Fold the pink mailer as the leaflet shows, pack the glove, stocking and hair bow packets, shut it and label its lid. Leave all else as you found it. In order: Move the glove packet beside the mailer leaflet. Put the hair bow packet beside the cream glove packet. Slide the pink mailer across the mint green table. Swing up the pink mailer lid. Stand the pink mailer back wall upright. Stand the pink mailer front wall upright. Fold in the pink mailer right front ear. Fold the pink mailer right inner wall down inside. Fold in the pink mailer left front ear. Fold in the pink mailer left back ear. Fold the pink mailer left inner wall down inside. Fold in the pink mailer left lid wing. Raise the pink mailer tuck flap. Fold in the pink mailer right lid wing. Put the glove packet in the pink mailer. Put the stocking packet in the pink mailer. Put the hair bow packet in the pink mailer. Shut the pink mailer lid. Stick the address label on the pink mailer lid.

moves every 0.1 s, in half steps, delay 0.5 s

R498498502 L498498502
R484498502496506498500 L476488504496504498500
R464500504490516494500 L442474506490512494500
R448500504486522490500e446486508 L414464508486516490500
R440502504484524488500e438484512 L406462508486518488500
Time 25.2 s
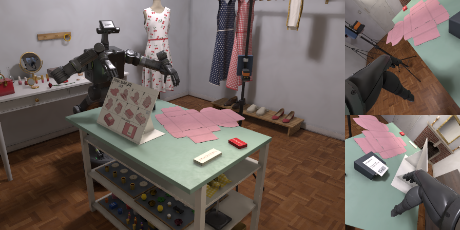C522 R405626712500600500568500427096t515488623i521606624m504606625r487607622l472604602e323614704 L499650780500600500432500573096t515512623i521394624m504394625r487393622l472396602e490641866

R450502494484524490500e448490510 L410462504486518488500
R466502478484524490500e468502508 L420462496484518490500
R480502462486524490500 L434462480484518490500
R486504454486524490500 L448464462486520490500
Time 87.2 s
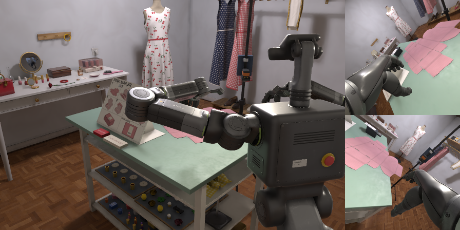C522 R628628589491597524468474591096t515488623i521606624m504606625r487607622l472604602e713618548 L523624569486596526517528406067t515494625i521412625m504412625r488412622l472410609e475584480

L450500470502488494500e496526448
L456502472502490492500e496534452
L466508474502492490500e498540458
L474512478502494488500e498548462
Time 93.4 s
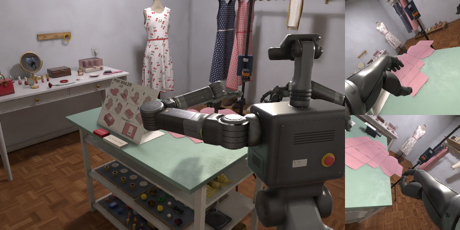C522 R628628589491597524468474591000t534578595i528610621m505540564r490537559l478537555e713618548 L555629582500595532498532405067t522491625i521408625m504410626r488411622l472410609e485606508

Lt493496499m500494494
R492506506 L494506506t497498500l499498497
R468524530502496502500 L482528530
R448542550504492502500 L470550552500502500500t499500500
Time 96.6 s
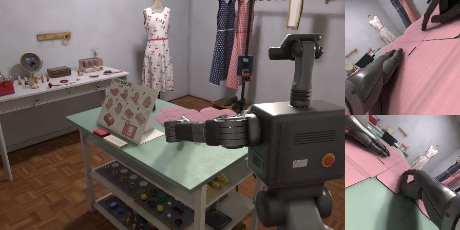C522 R574683643475590535448456574000t532582590i528612620m505540564r490538559l478537554e658640558 L527690637502594534494534406032t555396575i527355596m504345599r482354596l460379588e507630525

R502498500476500480500t500492509i500495502 L502498492482500502500i500502503m500505506r500503503l500498496
R504496496476502480500t500493507i500495502 L504498490480500502500i500502503m500505506
R520500486482502484500t500496504i500494502 L518500474484502500500i500503503m500506506r500503503l499498498e490478502
R542506476488504490500t500502498 L538504456488506500500m500506507
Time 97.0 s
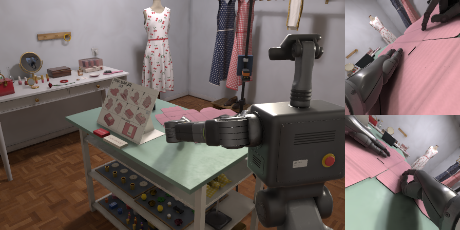C522 R574683643474590535448456574000t533581590i529612620m505540564r490538559l478537554e658640558 L526691637502594535494535407032t555396575i527355595m504344600r482354596l460378587e507630525

R558508468494504494500t500505495 L554508440492508502500i501503503m502507507r501503504
R564508464496504496500 L560510436494508502500i501503504l500499498
R564508464496506496500 L560510436494508500500i501502503m503507508r502503504l500500499
R562508464i498490504 L558510436492510500500i501503504l500501501
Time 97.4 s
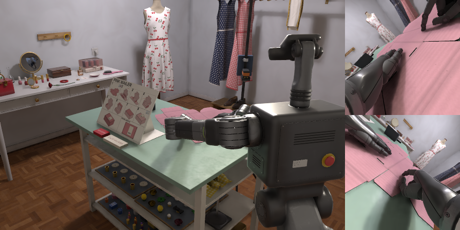C522 R574681643482595525445470578000t533574599i529612621m505540564r490538559l478537554e654633561 L526689636501596529493529405032t555396575i527355595m504345599r482354596l461378586e507627527

R560508464496506498500i497489504 L556510436492510500500m503507508r502503503
R558508462496506498500i497488505 L556510436492510502500m504508508
R558508462496506496500i497488505e560502486 L554512434494510502500m504508509e486506484
R558508462496506496500i497487505 L554512434494510502500
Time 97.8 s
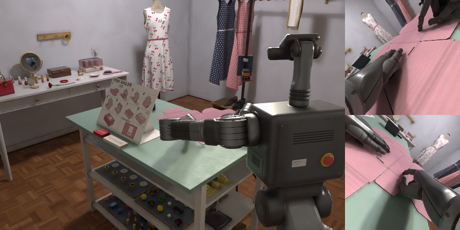C522 R582681638485596522446474580000t533577596i531615619m505540564r490538559l478537554e666634561 L534689628502596527490527404031t555396575i526356596m503345600r481355597l460376584e501627522

R556510460i497486505 L550512434492510500500
R556510456496506496500 L550512432492510500500
R554510456496506496500i497486505 L548512430492510502500i500502502
R554510454494506496500i497486504 L548512430492508502500r501503503
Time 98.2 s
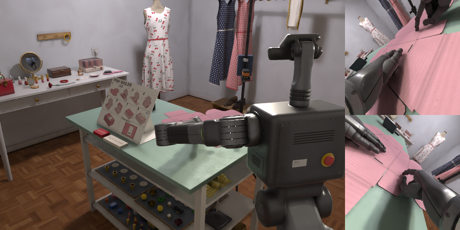C522 R593681631486596522449473582000t533578595i530614619m505540564r490538559l478537554e680637558 L545688617504596527485527405030t555396575i527356597m503346601r482356598l460377585e497630516

R552510454494506496500 L546512430492508502500
R550512450494506496500i497486504 L544512430492510502500e494504490
R550512448496506496500i498486504 L544512428492510502500i500503503m503509509r501503504e494502490
R548512448496506496500 L544512428492510502500e496506490
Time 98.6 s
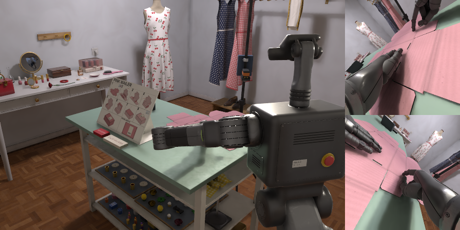C522 R603681623486596523452473583000t533578595i529613620m505540564r490538559l478537554e691638554 L555688605506596527480528406031t555396575i527357597m504346601r483356598l460377585e494632512

R546512448494508496500 L542514428492510502500e498512490
R544512446i498486504 L542514426492510502500m503509509r501502502e500512490
R542512446494506496500 L540514426492508502500e502512492
R542512446494506496500 L540512428492508502500m503510510
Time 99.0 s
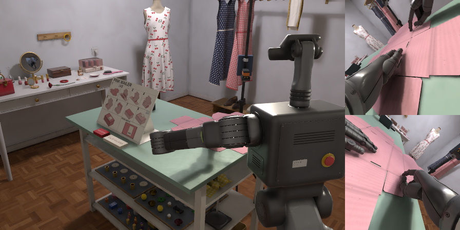C522 R613680615487596524455473585000t533578595i528611621m505540564r490538559l478537554e702639548 L564688592506596527475527407031t555396575i527356597m504345601r483356598l460377585e493635508

R530512460 L526512448
L512512472
R506512494 Lm502510510r501501502
hold
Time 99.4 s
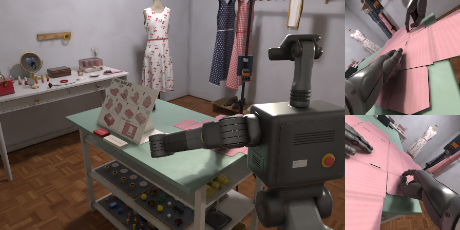C522 R621680605487596524458473587000t533578595i529610621m505540564r490538559l478537554e711638542 L572688580508596527470528409030t555396575i527357597m505346601r482356598l460377585e492638506

Li500502502
R506506496 L500506494
R504490498 L498488496i500502503r501501501
R496478500498504496500 L490478504494506502500m502510511
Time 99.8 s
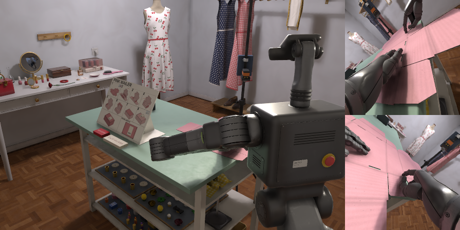C522 R626680598488596524460473587000t533578595i529610621m505540564r490538559l478537554e716638537 L577688570509596527467528410030t555396575i527357597m505346601r483356598l460377585e493640504

R480478508506512500500e476506520 L468480524498514500500i500500501r500500499
R460488512514518504500i499493502 L448490542504522498500i500498498m500506506r499499499
R444502518520524506500i501508498 L434502552508526496500m498502501r499499498
R442514518520522506500i502510497 L440510548508522494500m498500499
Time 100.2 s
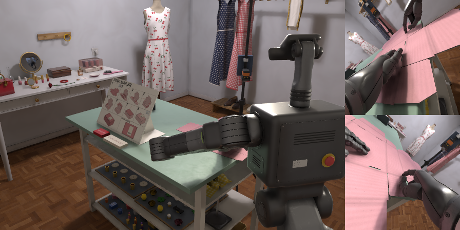C522 R626680597488596524460473588000t533578595i529609621m505540564r490538559l478537554e716637537 L577688570509596526467528410030t555396575i527357597m505346601r483355598l460377585e493640504

R458522514514516504500i502510497 L460520532506512496500m497498498
R478528506508508502500i501507498 L482526516
R492530502 L494532504m498501501
R498528498 L498532498m497501501
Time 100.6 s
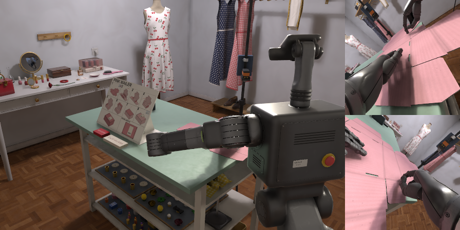C522 R623677599489595529466469589000t533578595i527596625m505540564r490538559l478537554e712639540 L572685575511596525459528413026t555396575i527357598m507354611r483356598l460377585e488634503

L500526498i500504503m497502502
R502516500 Li500501500
R502514502 Li500504504r500501502
Rt500496504i501498501 Li501501500m498505506
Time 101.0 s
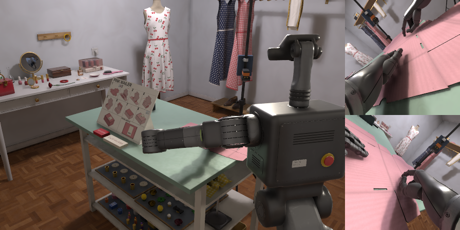C522 R614681603490591539478460589000t533578595i529608622m505540564r490538559l478537554e701649541 L564688582517594529451533420028t555396575i527357598m506350606r483355597l460377585e485630500

Rt500495505i501497501 L500514498i500504504
R512514502496494498500t500495506 L514516488490494504500i501501500r500502502
R524514502496488498500t501494506 L532516478490486504500i501505504m498506506e516524508
R534514502496484496500t500494507i501496501 L548516468492482504500i502501499m498506506e524538508
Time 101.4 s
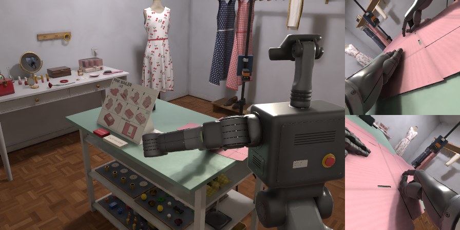C522 R613683603489591541478458588000t532581591i528612621m505540564r490538559l478537554e701650540 L564691582518593531451536421031t555396575i526356596m505345600r482354596l460377585e486633499

R540514500496482496500t499493508 L556516462492482504500i504505503m501507507r501502503
R542514498498482498500i499495501 L556514460492484504500i505501499m502507508
R540514498498482498500t499492508i499495502 L554512462492484504500i505502500m503507508r502504504
R530514500t498492509i499495502 L540512472492488504500i504499497r502504505
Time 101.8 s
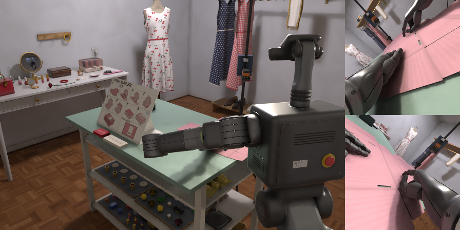C522 R613683603488591541477458588000t533581591i529612621m505540564r490538559l478537554e702650540 L564691582518593532452536420031t555396575i525356596m504345600r482354596l460377585e486634499

R518514500496494496500t498492509i499495502e514484498 Lm504508510
Rt498492509e504492502 Li501501500r503505506
Li499502503m505510511
Rt498492508 Li498502504m506509510
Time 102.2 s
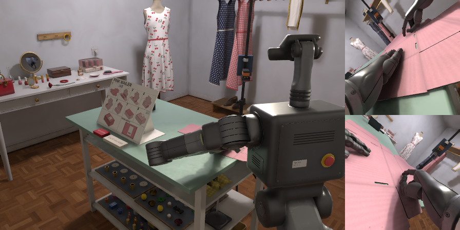C522 R619683603484591539467458584000t534580592i530611620m505540564r490538559l478537554e710645537 L573691576514593533464536414032t555396575i526355594m500345599r481353595l460377585e491643498

Rt498491509 Li497501503m506509510r502506506 B499502499
Li497501503m507510511r502505505 B494508498
Lm508511511r502506506 B487519495
Lm507511512 B480530492
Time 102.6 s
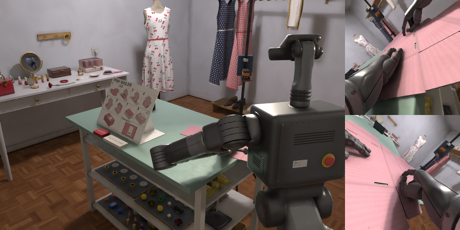C522 R622683602482591538461458582000t533579593i529610621m505540564r490538559l478537554e714641536 L577691573511593534469536412032t555396575i530355592m500344599r482353595l460377585e494647499

R496516486t500490510i500495502 Li498503504m505512512 B474539489
Rt501490510 Li498503505m504513513r499506507 B469546488
R494518492498500498500t502490509 Li498504505m503513513r498506507 B466551487
R496518492t503490509 Li499503504m502513513r497506507 B466552487
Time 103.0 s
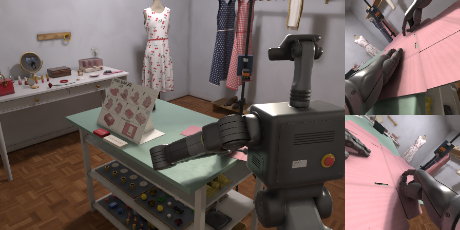C522 R622683602482591538462458582000t532579593i529610621m505540564r490538559l478537554e713641535 L577691573511593534468536412032t555396575i527355594m502344599r483354595l460377585e493647498

Rt503490509 Li499502502r496506506 B467550486
Rt504490509 Lm501513512 B470545487
Rt504490508i500497501 Lm500513512 B475539489
Rt504490508 Li500503504r497505505 B480531492
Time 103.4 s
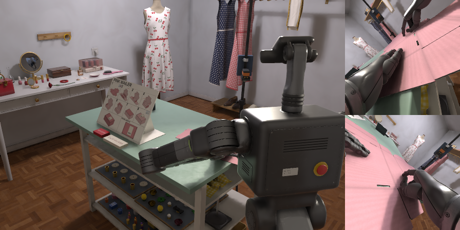C522 R613682588483591539465458584000t530579594i528610621m505540564r490538559l478537554e702641518 L568691560513593534464536414032t555396575i527355595m506345600r486355597l460377585e480647488

Ri500498501 Lm499512512r498505505 B486521494
Li501502503 B493510497
Rt503491508 Li501505505m499512512 B496506499
R504520500i500498501 Li501506506r498505505 B492512497
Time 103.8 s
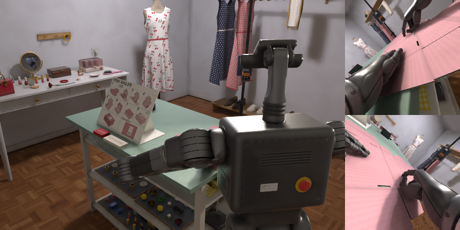C522 R599682569485591540469457585000t531578595i528608622m505540564r490538559l478537554e685641495 L552690543515593533460536416031t555396575i526356596m507346601r483356598l460377585e463647476

Ri500499500 Li502503502m499512512 B485523494
Li502502501r499504505 B477535491
Li502502501m499512511 B472544490
Rt502489510 Li502502501m498512511r499503504 B468549489
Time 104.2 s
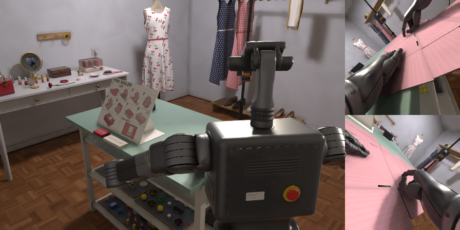C522 R592682561486591540471458586000t533577595i529609622m505540564r490538559l478537554e677641486 L545690536515593533459537417030t555396575i525356597m506347602r482356598l460377585e455647470

Li503502500 B467551488
Lr500505505 B467551487
Lr500506506 B469548488
Li501502501m498512511 B472543489
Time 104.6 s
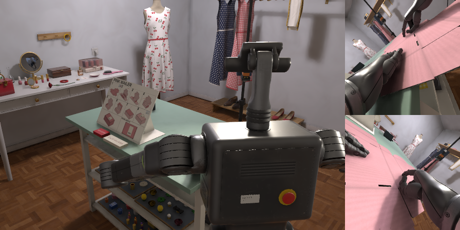C522 R587683555485591540473458586000t533579593i529610621m505540564r490538559l478537554e670641477 L540690531516593533457537417030t555396575i526357598m506347602r481356599l460377585e447647465

Rt501490510 Li501500499r500504504 B478535491
L498518498i500499499r501503503 B484526494
Rt501491509 Li500501502m498512512r501502502 B490515497
Li500498498r501503503
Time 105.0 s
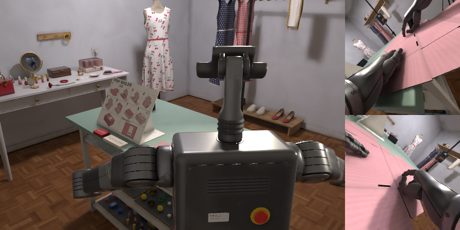C522 R570682537488591540475458587000t533578594i529609621m505540564r490538559l478537554e651641457 L522690514517593533454537419030t555396575i527357597m505347602r481356599l460377585e428647453

Li499500500m497512513
Rt501491508i500499501 Lm497513513
Li499502503
Rt500492508i499499500 Li499501502
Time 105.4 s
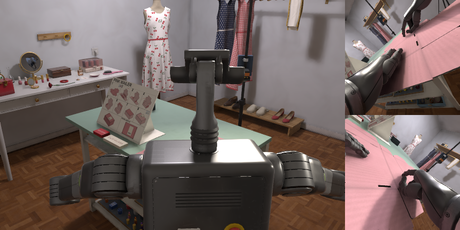C522 R558682525489591541478458588000t533577595i529609622m505540564r490538559l478537554e637641443 L509691503518593532452537420030t555396575i528357595m505346601r482355598l460377585e414647445

Ri499500500 Li500498499m498512512
Rt500492507 Li499499500r502503503
Li499501502
Ri500499500 Lm499512512r503503504
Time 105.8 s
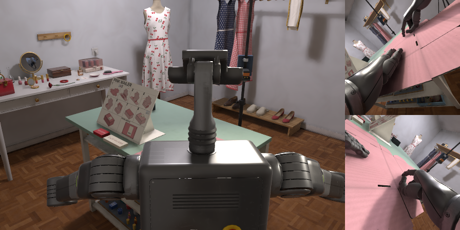C522 R557682524488591541478458588000t533578595i529609622m505540564r490538559l478537554e636641442 L508691502518593532452537420031t555396575i528356595m504346601r481355597l460377585e412647444

R502518498t500492508i500499500 Li500501501
Li500501501m499512511
R496502500500500500500 L496502500500500500500
R486506492t500492508 L486504492m498513512r502503503
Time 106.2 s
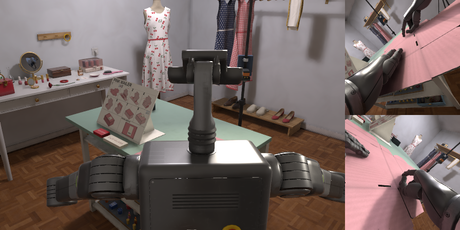C522 R557682524489591541478458588000t533578594i529610622m505540564r490538559l478537554e636641442 L508691502518593532452537420031t555396575i527355595m504346601r481355597l460377585e412647444

R476510484 L476508482
R470516476t501494505 L470512476
R468520474 L468514476
R468522474t502494505 L468516476r500501500
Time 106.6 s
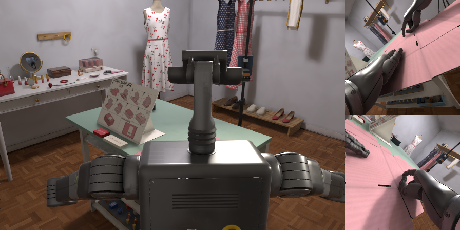C522 R557682524489591541478458588000t533578593i529610621m505540564r490538559l478537554e636641442 L508691502518593532452537420031t555396575i527356596m504346602r482355598l460377585e412647444

R472522478t502494506 L472518480m499510509r499500500
R482522484t503494507 L480516488m499510510r499501501
R490520492t503493507i500499500
Lm499511511r499502502
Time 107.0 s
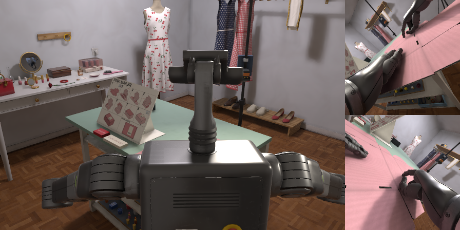C522 R554682522488590542478457588000t531577595i528609621m505540564r490538559l478537554e634643442 L505690500519592534452539422029t555396575i527356597m504348604r484357599l460377585e409647440

Rt503492508 Li500502502
R494516496 Lr499502503
R494500496i500498501 L494512498492498502500m499512512
R496480494t503491509 L496514498i500502503
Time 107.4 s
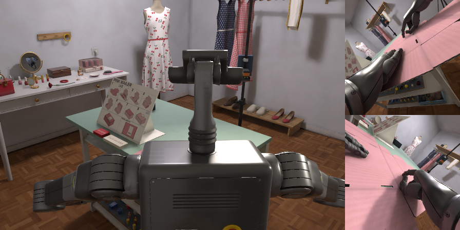C522 R549683518488590542479456587000t532580591i529611621m505540564r490538559l478537554e632646442 L501691497519592535451540422031t555396575i527355596m504346601r483355597l460377585e405645436

R504456494496496496500i501498501e516468510 L496516498490498502500r498502502
R516438492496492496500e528450508 Li500503504
R532428484492488496500t499504497i500501500e544434498 L496518496488496504500i500502502
R542426478488484494500t498506495e552424486 L496520496m499513513r498503503
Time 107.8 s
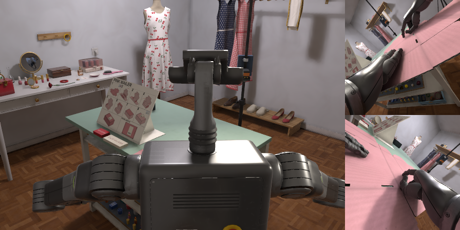C522 R549683518488590542479456587000t532580591i529611620m505540564r490538559l478537554e632647442 L501691497519592535451540422031t555396575i527356595m504346601r483355597l460377585e405645436

R546422476486480494500e554416476 L496520496488498504500i500503503
R546422474486478494500e550416470 L496522498t499499500i500504505
R548422474486480494500e546420464 L496524498486498506500i501505505m500514514r499504504
R546424474486480494500 Lt500500499m500515514r499504505
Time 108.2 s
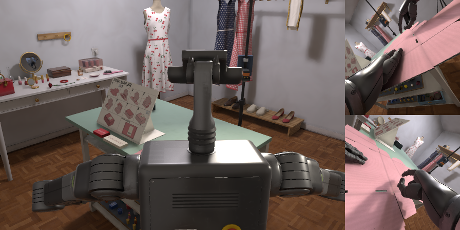C522 R551674516488591539474460588000t535572599i529609622m505540564r490538559l478537554e634641444 L500692497520592534451539422031t555396575i527355595m504346601r483354597l460377585e405645436

R532448484490486498500 L496524496t501500500i501505506m501515515
R512478494 Lm501516515
Li501505506
L496524498i501506507
